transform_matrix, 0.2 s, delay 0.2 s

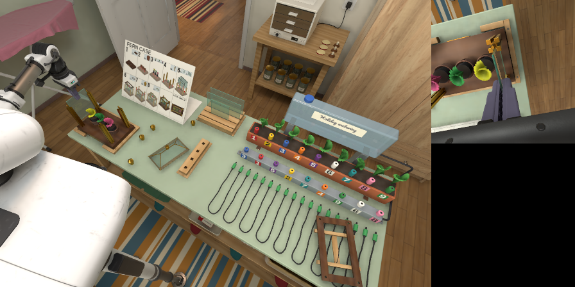R 650 419 182, 0 0 -100, 22 97 0, 2. Base. Camera 118 -395 916, 54 15 -83, 29 -96 1
matrix: -0.975 0.223 0.002 0.650 0.223 0.975 0.001 0.419 -0.002 0.001 -1.000 0.182; gripper: 0.002
base: 0.000 0.000 0.000

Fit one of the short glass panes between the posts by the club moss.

matrix: -0.975 0.223 0.003 0.650 0.223 0.975 0.000 0.419 -0.003 0.001 -1.000 0.149; gripper: 0.000
